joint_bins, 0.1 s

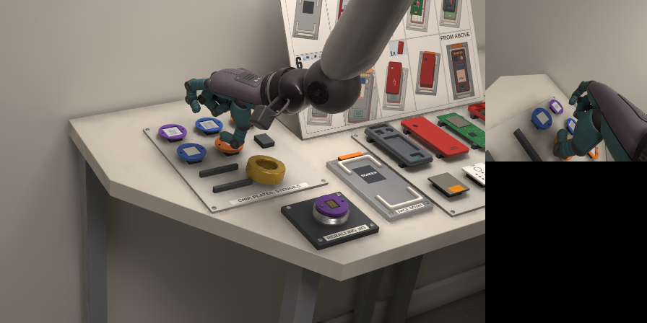R joints -12 64 5 98 -10 -44 -4, 644 204 55, 42 15 -90, 80 40 44, 30, tips 16 16 107, 16 78 108, 6 44 74, -10 40 66, -22 39 59. Torso joints 774. Base. Camera -221 682 608, 72 -46 -53, -49 -87 9

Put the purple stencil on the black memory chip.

131 129 134 114 117 155 133 81 128 128 128 128 128 128 128 128 128 128 128 128 128 128 128 128 128 128 128
